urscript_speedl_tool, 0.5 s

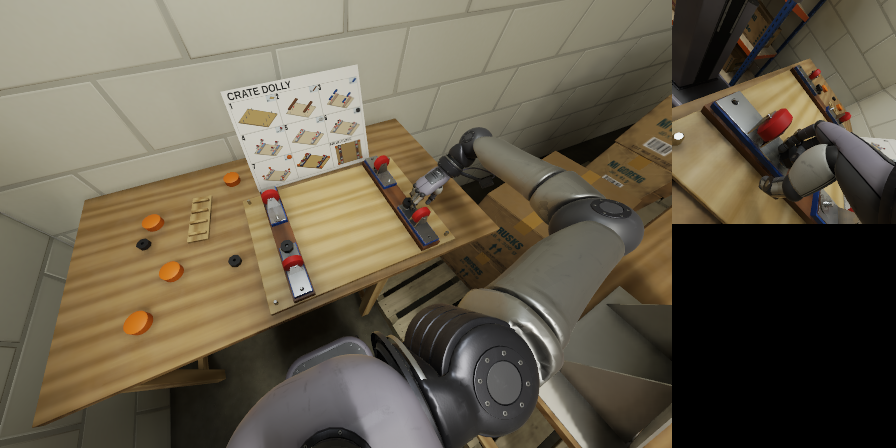R 246 526 405, 0 100 0, -92 0 -38, 24, tips 12 13 104, 14 64 106, 5 37 62, -9 34 55. Base. Head -23 57. Camera 594, 0 84 54, 100 0 0

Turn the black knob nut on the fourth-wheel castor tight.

speedl(in_tool([-0.038, 0.037, 0.000, 0.00, 0.00, 0.00]), a=5)
rq_move(174)
set_thumb([0.000, 0.000, 0.000])
set_index([-0.003, 0.000, 0.001])
set_middle([0.000, 0.000, 0.000])
set_ring([0.000, 0.000, 0.000])
set_base([0.000, 0.000, 0.000])
set_head([0.00, 0.00])
